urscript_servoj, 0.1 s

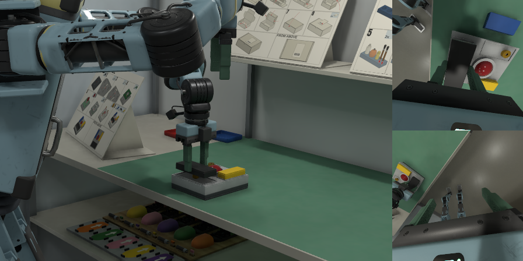R joints 109 35 -67 102 -82 113 -111, 445 -168 1172, 0 0 -100, 0 -100 0, 110. L joints 107 31 -120 102 -96 62 17, 444 160 860, 1 1 -100, 82 57 1, 47. Torso joints 484. Base. Camera 211 -1503 1362, 13 96 -23, 99 -13 2
servoj([1.8976, 0.6101, -1.1762, 1.7815, -1.4252, 1.9757, -1.9307]) # right
rq_move(0) # right
servoj([1.8599, 0.5478, -2.0888, 1.7766, -1.6726, 1.0776, 0.2937]) # left
rq_move(146) # left
set_torso([0.484])
set_base([0.000, 0.000, 0.0000])

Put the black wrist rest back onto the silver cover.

servoj([1.8550, 0.5461, -2.0900, 1.7739, -1.6784, 1.0730, 0.2953]) # left
rq_move(164) # left
